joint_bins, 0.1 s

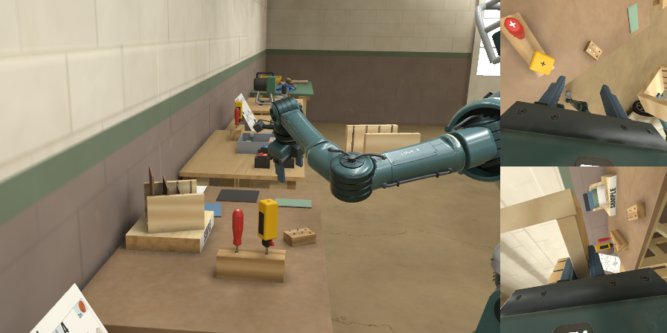R joints 27 72 -56 113 29 22 -57, 469 -190 264, 62 78 0, -1 1 -100, 18. L joints 66 55 -50 89 -87 84 27, 542 267 309, 23 -45 -86, -10 -89 44, 66. Torso joints 484. Base. Camera -286 1372 680, 64 -72 -25, -75 -67 1

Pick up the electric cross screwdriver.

128 128 128 128 128 128 128 0 135 121 121 115 121 140 141 154 128 128 128 128
